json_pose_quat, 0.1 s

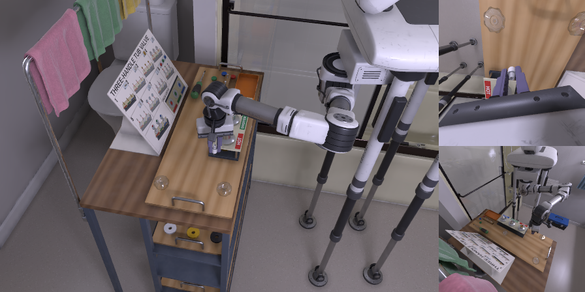R 656 180 129, 0 0 -100, 99 14 0, 16. Camera 663 1103 1096, -2 -69 -72, -100 1 2
{"arm": {"position": [0.656, 0.180, 0.129], "rotation": [0.001, -0.657, -0.754, 0.000], "gripper": 0.016}}

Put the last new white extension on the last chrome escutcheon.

{"arm": {"position": [0.637, 0.130, 0.141], "rotation": [0.001, -0.655, -0.756, 0.001], "gripper": 0.010}}
